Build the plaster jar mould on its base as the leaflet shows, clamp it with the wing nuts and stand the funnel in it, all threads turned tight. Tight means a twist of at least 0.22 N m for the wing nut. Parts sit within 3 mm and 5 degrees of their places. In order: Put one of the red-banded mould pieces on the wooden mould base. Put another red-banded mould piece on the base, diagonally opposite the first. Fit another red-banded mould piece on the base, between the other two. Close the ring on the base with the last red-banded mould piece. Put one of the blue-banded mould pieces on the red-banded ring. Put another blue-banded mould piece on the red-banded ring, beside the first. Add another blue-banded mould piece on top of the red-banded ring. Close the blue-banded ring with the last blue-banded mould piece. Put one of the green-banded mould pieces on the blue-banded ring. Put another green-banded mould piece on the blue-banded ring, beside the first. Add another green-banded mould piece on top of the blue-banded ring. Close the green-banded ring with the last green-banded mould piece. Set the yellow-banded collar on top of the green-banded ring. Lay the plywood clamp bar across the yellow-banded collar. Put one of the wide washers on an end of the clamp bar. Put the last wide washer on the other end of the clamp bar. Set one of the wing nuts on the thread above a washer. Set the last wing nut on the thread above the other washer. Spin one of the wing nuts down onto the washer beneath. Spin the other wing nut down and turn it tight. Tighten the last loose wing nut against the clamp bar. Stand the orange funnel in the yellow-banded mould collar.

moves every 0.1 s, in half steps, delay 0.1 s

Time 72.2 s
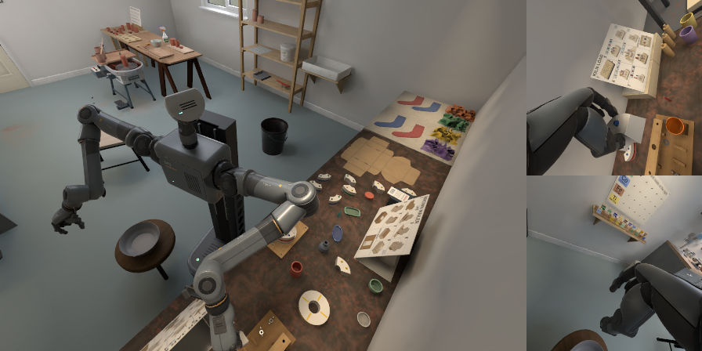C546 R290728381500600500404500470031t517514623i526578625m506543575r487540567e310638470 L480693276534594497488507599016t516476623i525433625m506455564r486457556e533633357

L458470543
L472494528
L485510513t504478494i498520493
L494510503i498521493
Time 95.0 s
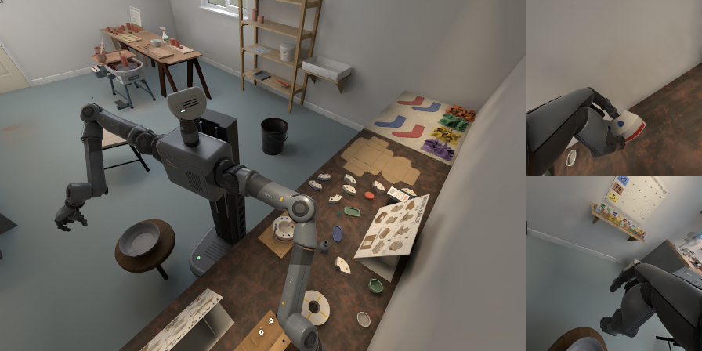C546 R291728385500600500404500471031t517514623i526578625m506543575r487540567e312638475 L549736260500600500422500562016t516476623i525433625m506455563r486457556e536647358

B471500491
B466500489
B460501488
B455501487
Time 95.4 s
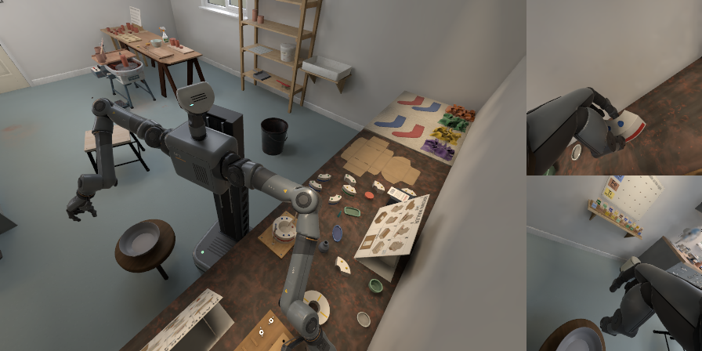C546 R296728399500600500404500473031t517514623i526578625m506543575r487540567e318638489 L551735269500600500423500564016t516476623i525433625m506455563r486457556e540647367

B451501488
B447501488
B442501486
B439501485
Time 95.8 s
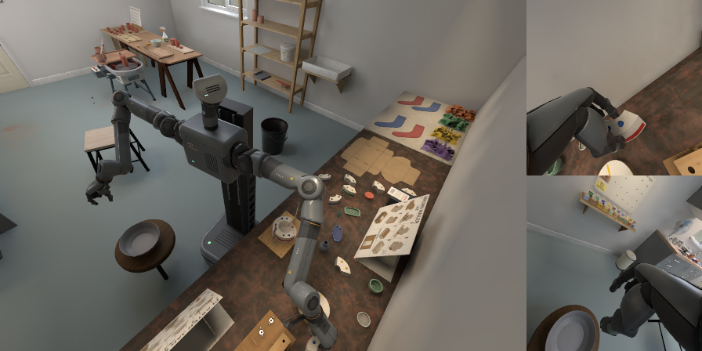C546 R304728424500600500403500477031t517514623i526578625m506543575r487540567e331638512 L554735283500600500426500567016t516476623i525433625m506455563r486457556e547647381

B436501484
B434501483
B431501483
B429501482
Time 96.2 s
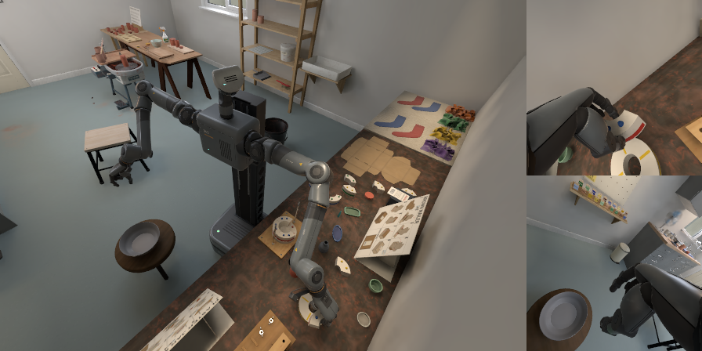C546 R318728455500600500402500482031t517514623i526578625m506543575r487540567e348638542 L560735302500600500429500570016t516476623i525433625m506455563r486457556e558647400

B428501482
B428502481
B427502481
B428501482
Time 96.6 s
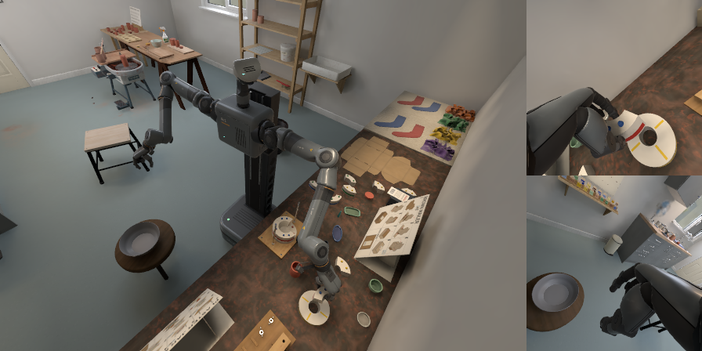C546 R334727490500600500401500488031t517514623i526578625m506543575r487540567e370638574 L568735322500600500433500574016t516476623i525433625m506455563r486457556e571647421

B429501484
B430501483
B431501482
B433501483
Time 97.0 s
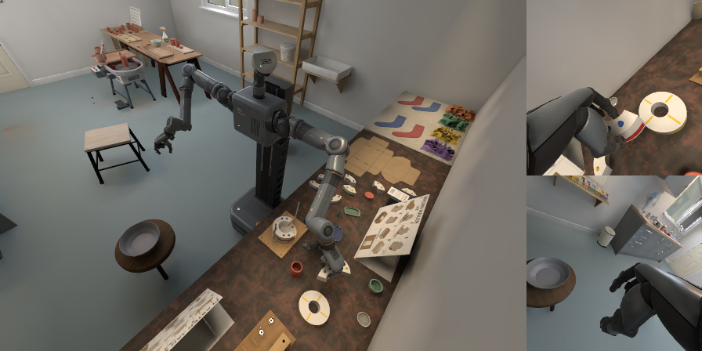C546 R353727523500600500400500493031t517514623i526578625m506543575r487540567e393638605 L576735343500600500437500578016t516476623i525433625m506455563r486457556e585647441

B436501483
B439501484
B442501486
B446501487
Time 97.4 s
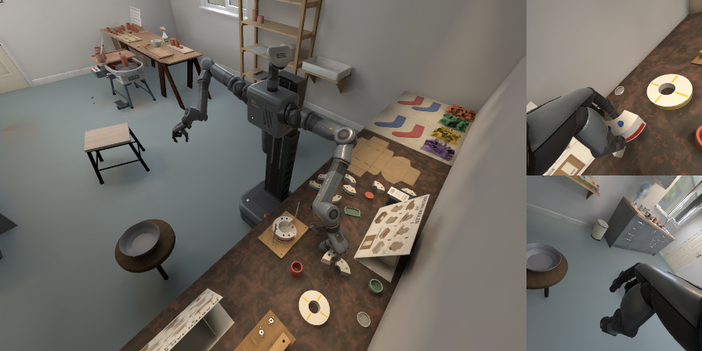C546 R371727552500600500400500498031t517514623i526578625m506543575r487540567e415638632 L585735361500600500442500581016t516476623i525433625m506455563r486457556e599647458

B451501488
B455501489
B460501490
B465501492
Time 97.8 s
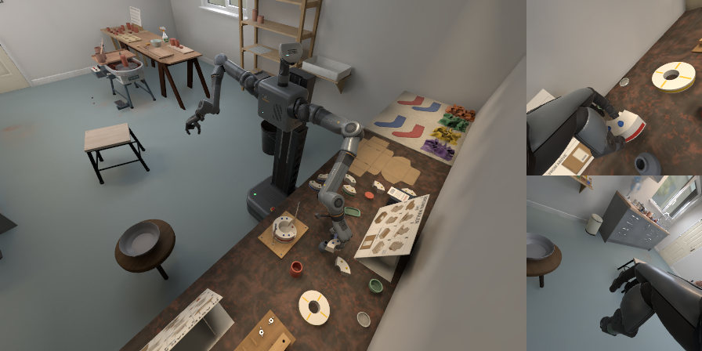C546 R385727572500600500400500502031t517514623i526578625m506543575r487540567e434638652 L592735373500600500444500583016t516476623i525433625m506455563r486457556e610647471

B471501494
B476500496
B482500497
B487500497
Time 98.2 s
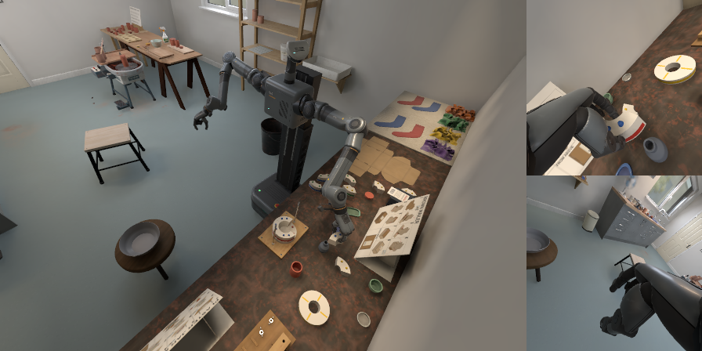C546 R396727587500600500400500505031t517514623i526578625m506543575r487540567e445638664 L597735382500600500447500585016t516476623i525433625m506455563r486457556e617647479

B493500497
hold
hold
hold
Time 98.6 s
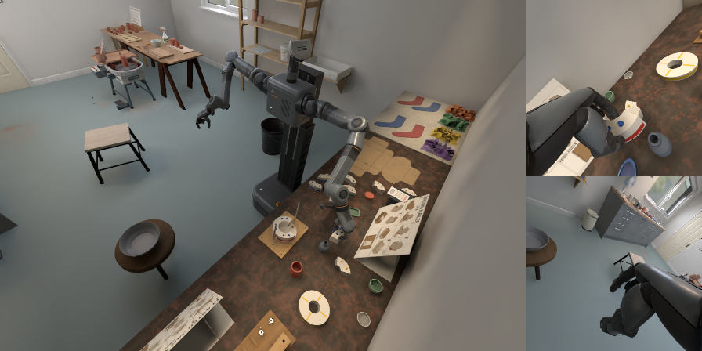C546 R399727590500600500400500505031t517514623i526578625m506543575r487540567e448638667 L599735385500600500447500585016t516476623i525433625m506455563r486457556e620647481

hold
hold
hold
hold
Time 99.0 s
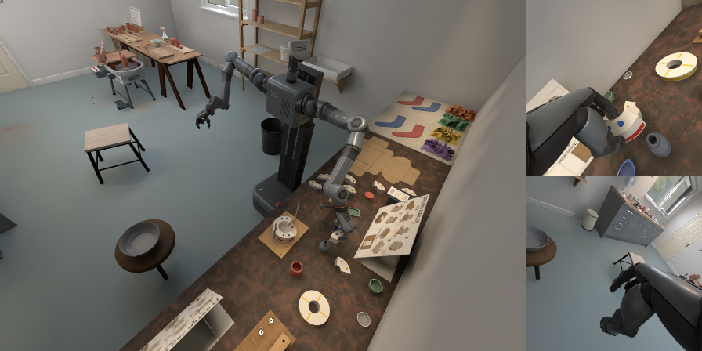C546 R398727590500600500400500505031t517514623i526578625m506543575r487540567e448638667 L599735384500600500447500585016t516476623i525433625m506455563r486457556e619647481

hold
L498490499500504500500
L494478500500510500500
L476470495500522500500
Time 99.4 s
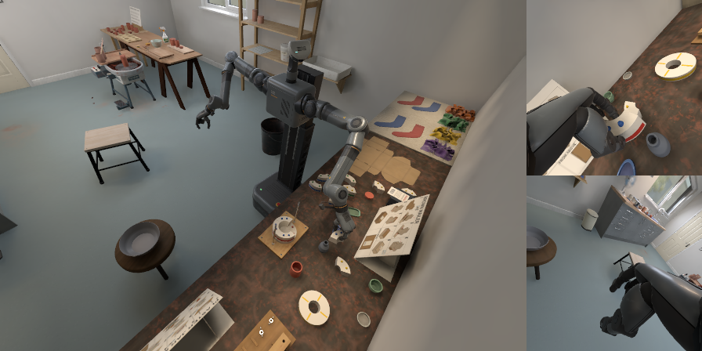C546 R398728590500600500400500505031t517514623i526578625m506543575r487540567e448638667 L598735384500600500448500586016t516476623i525433625m506455563r486457556e619647481

L455470488500534500500
L436480482498548499500
L426494480497560501500
L424504484499566502500t504478494
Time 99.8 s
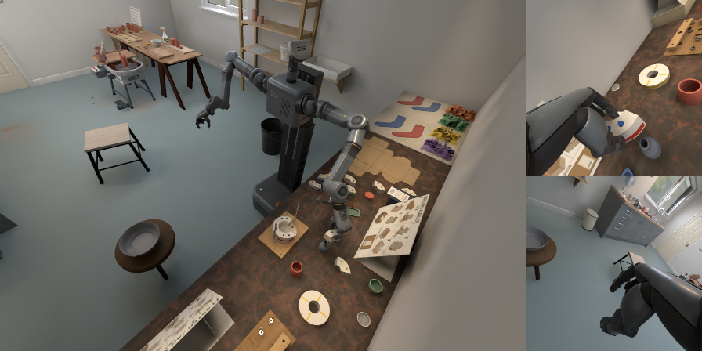C546 R398728590500600500400500505031t517514623i526578625m506543575r487540567e448638667 L589729382501600500471500596016t516476623i525433625m506455563r486457556e619645481

L427506489499568502500
L428506501497568501500
L433506511497568501500
L437506526497568501500
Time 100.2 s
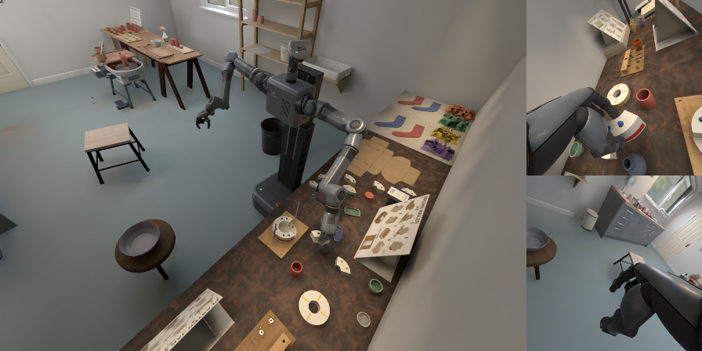C546 R398727590500600500400500505031t517514623i526578625m506543575r487540567e448638667 L573731380500600500522500598016t515476623i525434625m506455563r486457556e617650479

L444508537499570502500
L449508550500570500500t505479495i498521493
L455508562500568500500
L461512568500562500500
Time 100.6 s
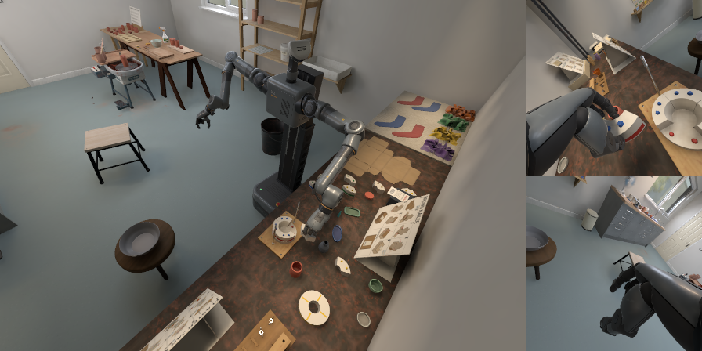C546 R398728590500600500400500505031t517514623i526578625m506543575r487540567e448638667 L560733387499600499568501573016t515476623i525433625m506455563r486457556e616651478

L467514571500556500500t505481495i498520493
L473518560502542501500t505482495i498519493
L481522546502528501500
L486534533502514501500t505483496i499518494
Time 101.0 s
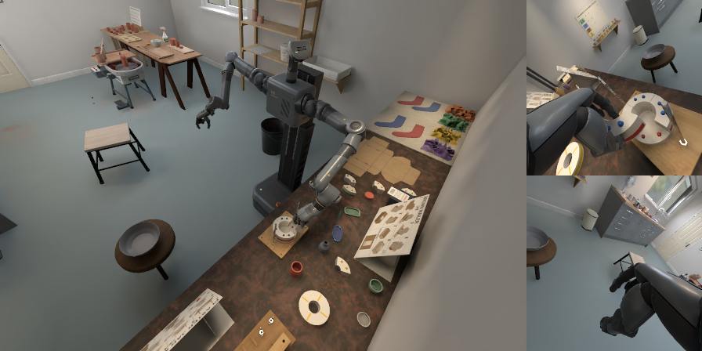C546 R398728590500600500400500505031t517514623i526578625m506543575r487540567e448638667 L553735400498600499590502543016t516476623i525433625m506455563r486457556e617652479

L493544523t505480495i498519493
L495542511t505479494i498521492
L498530504
L500514500e493504495
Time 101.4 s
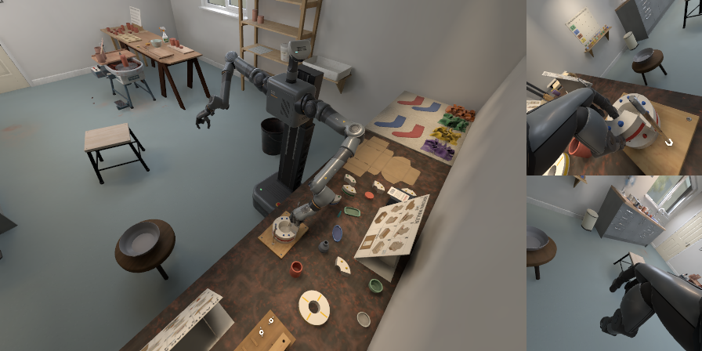C546 R398728590500600500400500505031t517514623i526578625m506543575r487540567e448638667 L550744406497600500594502534016t516477623i525434625m506455563r486457556e617657479

L502504501t504478494
hold
hold
L500498500t505479494
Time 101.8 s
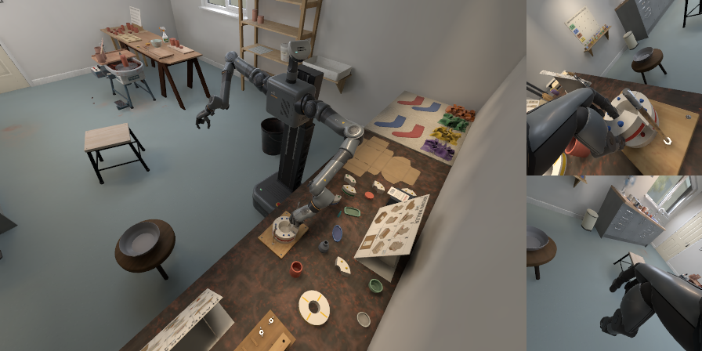C546 R398728590500600500400500505031t517514623i526578625m506543575r487540567e448638667 L550747407498600500594502534016t516476623i525434625m506455563r486457556e617657478

hold
L500500500500504500500
L503500499501510503500
L504508500500510504500
L502522501501506503500
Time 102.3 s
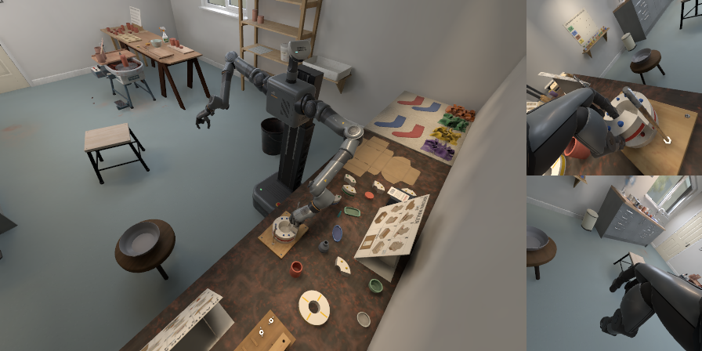C546 R398728590500600500400500505031t517514623i526578625m506543575r487540567e448638667 L550747406497600501595503531016t516476623i525434625m506455563r486457556e616658478

L501534503502504501500
L498538499
L496536498
L493526501
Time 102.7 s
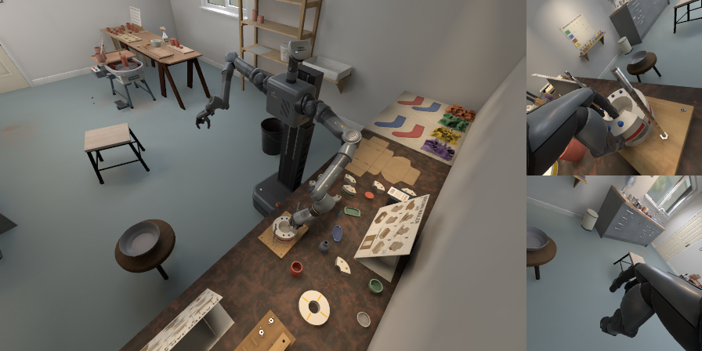C546 R398727590500600500400500505031t517514623i526578625m506543575r487540567e448638667 L551752406495600502596504528016t516476623i525434625m506455563r486457556e615665478

L493516501
L496512500
L500510500
L500508500
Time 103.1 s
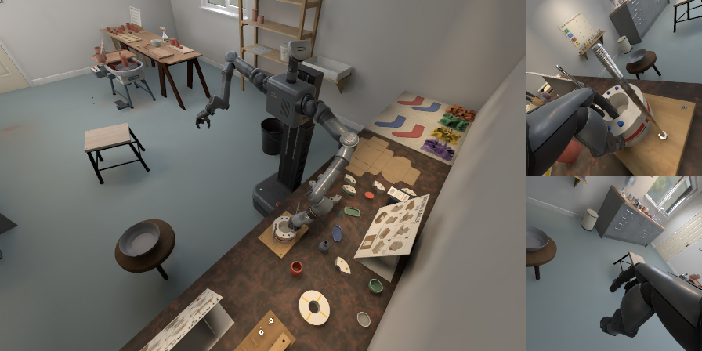C546 R398728590500600500400500505031t517514623i526578625m506543575r487540567e448638667 L549758406495600502596504528016t516476623i525434625m506455563r486457556e613669477

hold
L500502500
hold
hold
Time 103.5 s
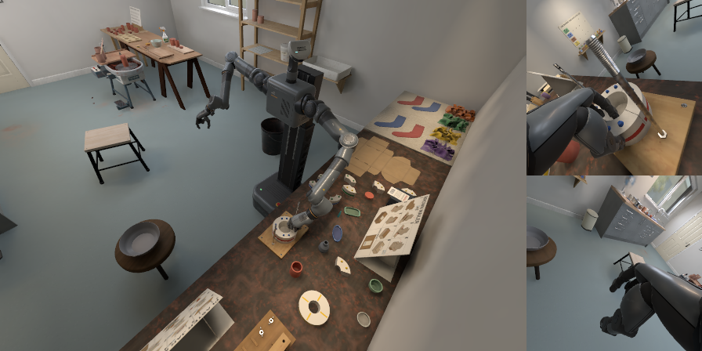C546 R398728590500600500400500505031t517514623i526578625m506543575r487540567e448638667 L549759406495600501596504528016t516476623i525433625m506455563r486457556e613669477

R501488498500498500500 Lt504483496i498516495
R499476493 Lt501494499i499506499
R495462476500494500500 Lt500501500i500499500
R490456455500488500500 Li500499500
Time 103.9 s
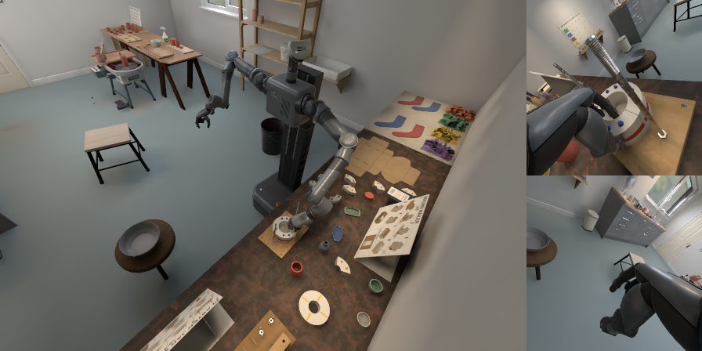C546 R398725590500600500400500504031t517514623i526578625m506543575r487540567e449637667 L549759406496600501596504528016t516476623i525433625m506455563r486457556e613669477

R482466423500482500500 Lt500502500i500499500
R479482398500478500500 L500502500t500502500i500499500
R496494388500474500500 Lt501506500i501494499m500500502r500501502
R522498394500472500500 Lt501508500i501489499m500501506r500501505
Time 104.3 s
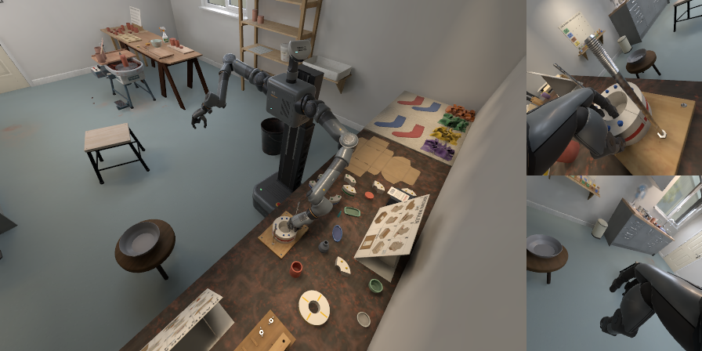C546 R395718574500600500400500492031t517514623i526578625m506543575r487540567e442642661 L549759406495600502596504528020t515479623i526430626m506455563r486457556e613670477

R555498413499472502500e471524454 Lt501506500i501492499m500502507r500502507
R584500433499474502500 L502496501i500496500m500501507r500502506
R593508452500478500500 L502486501m500500505r500501505
R586518469500482500500 L500470500m500499504
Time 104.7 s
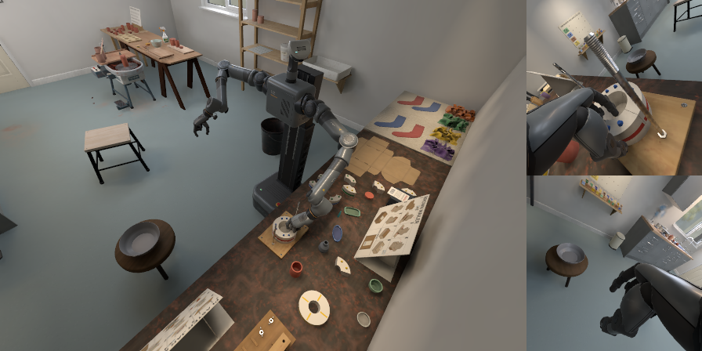C546 R406718554500600500404500471031t517514623i526578625m506543575r487540567e435648651 L549760406495600502596504528030t516486623i526421624m506457571r487460563e613669477

R566532482500488500500 L497444501i500501500r500500502
R541540489500494500500 L499424502
R522538494 L500416500
R510530497 L500422500500500500500
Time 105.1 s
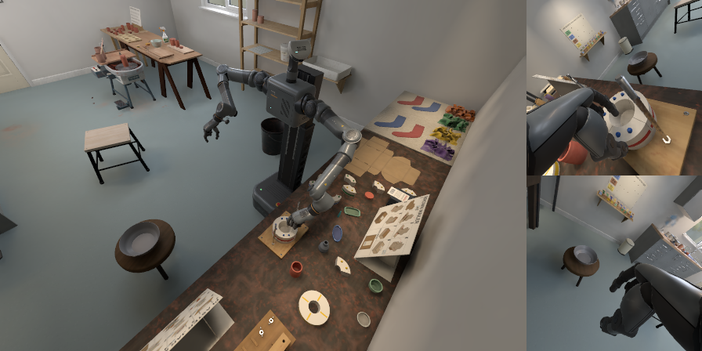C546 R420723549500600500407500463031t517514623i526578625m506543575r487540567e433654647 L549751406495600501596504528031t516486623i526421625m506456575r487460566e616662478

R502516501 L500444500
L502468501
L500486500
hold
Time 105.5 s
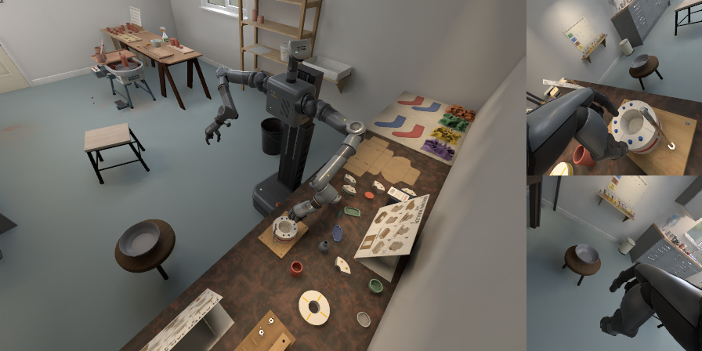C546 R422728549500600500407500462031t517514623i526578625m506543575r487540567e433657646 L549736406496600501596504528031t516486623i526422625m506456575r487460566e618653479

hold
hold
R500500500
B500500503
B500500509
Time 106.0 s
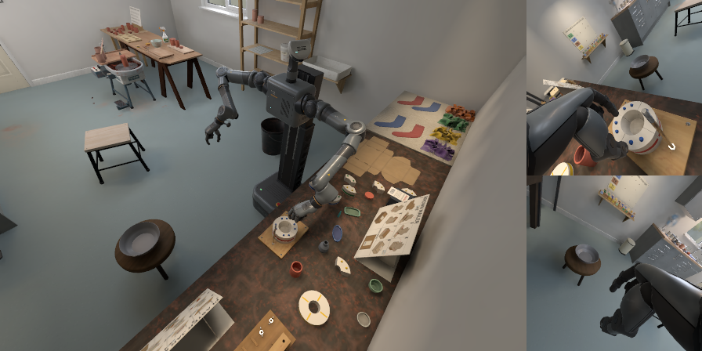C546 R422728549500600500407500462031t517514623i526578625m506543575r487540567e433657646 L549735406495600501596504528031t516486623i526422625m506456575r487460566e618653479

B500500516
B500500523
L503500499 B500500528
R501500498 B500500534
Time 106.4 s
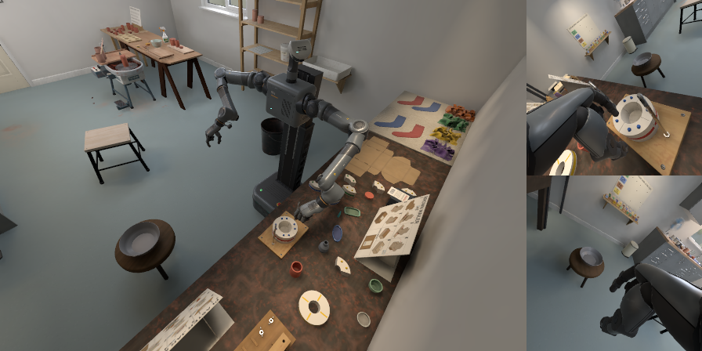C546 R424728542500600500410500457031t517514623i526578625m506543575r487540567e431657641 L559735406496600501594504533031t516486623i526422625m506456575r487460566e622653482

R501500498 L502500501 B500500539
L502500501 B500500544
B500500549
B500500554
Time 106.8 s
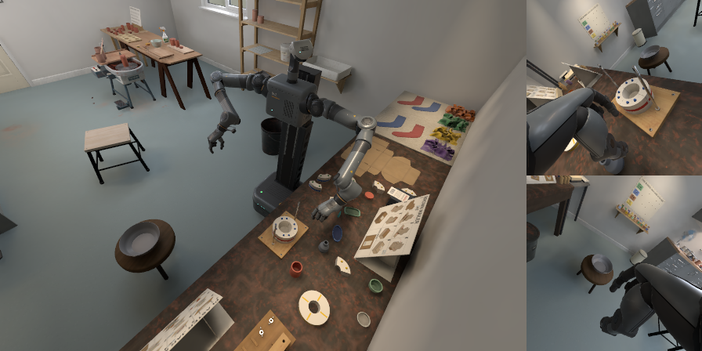C546 R432728526500600500415500447031t517514623i526578625m506543575r487540567e426657626 L582735409495600500590504544031t516486623i526422625m506456575r487460566e635653491

R501498498500498500500 L502500501 B500500559
B500500563
L502500501 B500500568
R501500501 B500500571
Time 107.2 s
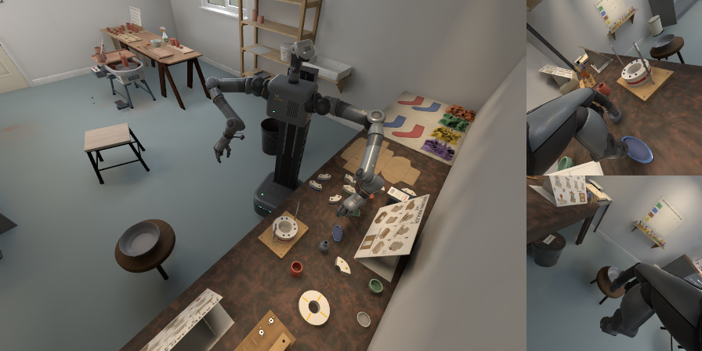C546 R446728504500600500427500431031t517514623i526578625m506543575r487540567e422657603 L616735417495600500580504560031t516486623i526422625m506456575r487460566e652653507

L503498500 B500500575
B500500577
B500500580
B500500582
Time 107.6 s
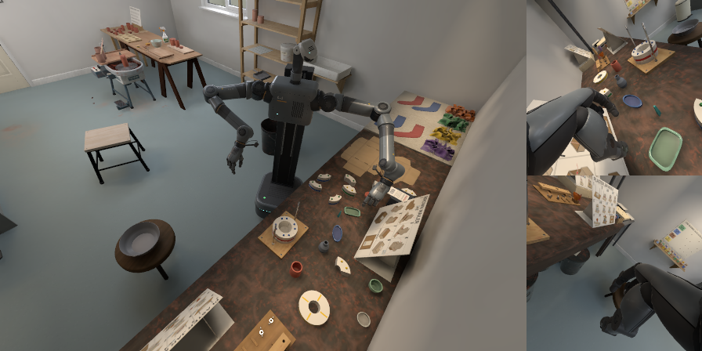C546 R469728482500600500445500417031t517514623i526578625m506543575r487540567e423657574 L655735436496600499564504577031t516486623i526422625m506456575r487460566e669653531

B500500584
B500500585
B500500585
B500500585
